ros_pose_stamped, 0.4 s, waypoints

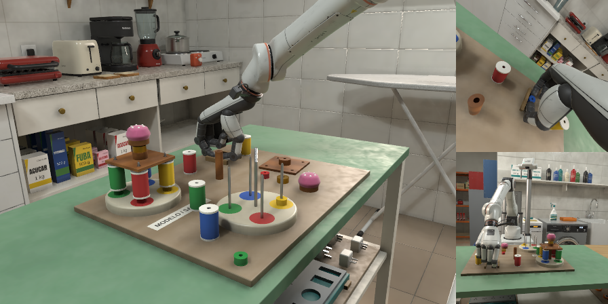R 756 -123 10, 1 -1 -100, 100 1 1, 7, tips 24 46 155, 25 85 157, 9 62 105, -14 57 94, -30 56 84. Camera 157 641 339, 57 -76 -30, -81 -59 -2
pose: {position: {x: 0.7559, y: -0.1230, z: 0.0105}, orientation: {x: 0.705, y: 0.709, z: 0.000, w: 0.005}}
gripper: {position: 0.0067}
thumb: {thumb_x: 0.0243, thumb_y: 0.0455, thumb_z: 0.1548}
index: {index_x: 0.0252, index_y: 0.0852, index_z: 0.1569}
middle: {middle_x: 0.0089, middle_y: 0.0617, middle_z: 0.1052}
ring: {ring_x: -0.0142, ring_y: 0.0571, ring_z: 0.0940}
little: {little_x: -0.0300, little_y: 0.0558, little_z: 0.0844}

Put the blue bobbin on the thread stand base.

pose: {position: {x: 0.7459, y: -0.1157, z: 0.0404}, orientation: {x: 0.694, y: 0.720, z: -0.001, w: 0.003}}
gripper: {position: 0.0000}
thumb: {thumb_x: 0.0254, thumb_y: 0.0499, thumb_z: 0.1528}
index: {index_x: 0.0264, index_y: 0.0794, index_z: 0.1544}
middle: {middle_x: 0.0090, middle_y: 0.0618, middle_z: 0.0975}
ring: {ring_x: -0.0142, ring_y: 0.0570, ring_z: 0.0875}
little: {little_x: -0.0291, little_y: 0.0569, little_z: 0.0783}
